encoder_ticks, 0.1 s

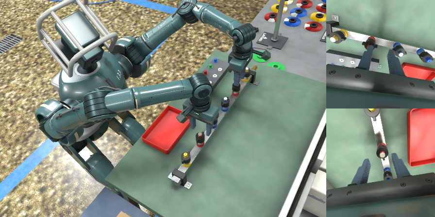R joints 130 -7 -126 59 -36 84 -41, 497 43 147, 0 0 -100, -100 -1 0, 50. L joints 133 41 -125 75 -60 95 -154, 512 313 167, 0 1 -100, 1 -100 -1, 34. Torso joints 246. Base. Camera 828 -512 986, -44 50 -74, 82 56 -11
3529,1968,619,2715,1643,3007,1580,50,3563,2519,625,2899,1370,3132,291,34,246,0,0,2048

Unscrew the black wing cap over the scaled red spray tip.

3531,1971,619,2724,1642,3002,1582,50,3563,2519,625,2899,1370,3132,291,34,246,0,0,2048
